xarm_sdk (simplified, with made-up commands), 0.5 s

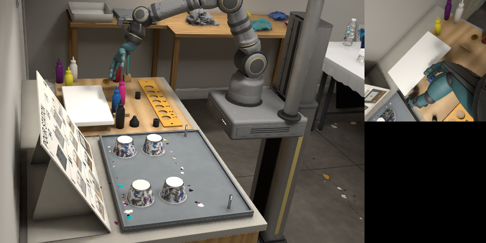R 566 4 180, 27 81 -53, 35 -59 -73, 66, tips 12 0 105, 18 79 106, 3 79 106. Base. Camera 775 1458 741, -27 -85 -45, -96 26 10
arm.set_servo_cartesian([566.5, 4.2, 180.1, -126.0, -26.0, -0.8])
arm.set_gripper_position(695)
arm.move_thumb(12.5, 0.4, 104.8)
arm.move_index(18.1, 78.8, 105.6)
arm.move_middle(3.4, 78.9, 105.6)
base.move(0.0, 0.0, 0.0)

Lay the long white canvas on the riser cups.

arm.set_servo_cartesian([573.7, -55.7, 178.9, -117.4, -15.1, -26.1])
arm.set_gripper_position(696)
arm.move_thumb(12.4, 0.5, 104.7)
arm.move_index(18.1, 79.0, 105.6)
arm.move_middle(3.4, 79.1, 105.6)
base.move(0.0, -0.2, 0.0)
